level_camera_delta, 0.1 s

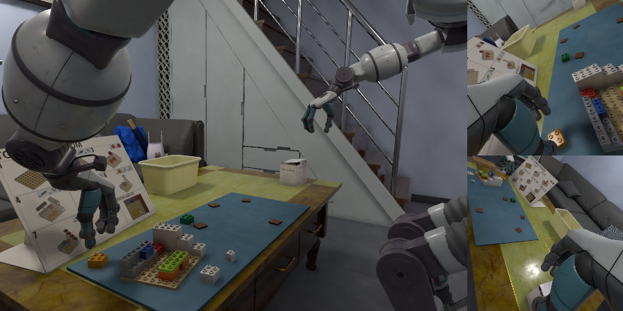R 378 93 1341, 0 100 0, -98 0 -20, 50, tips 22 23 153, 30 93 155, 6 93 154. L -299 282 642, 1 100 3, -5 3 -100, 48, tips 21 -24 153, 34 -92 155, 9 -93 154. Camera 369, 0 16 99, 100 -1 0

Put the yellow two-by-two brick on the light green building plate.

R500500500500500500499t500500500i500500500m500500500 L488514495500498502499t500500500i500500500m500501500
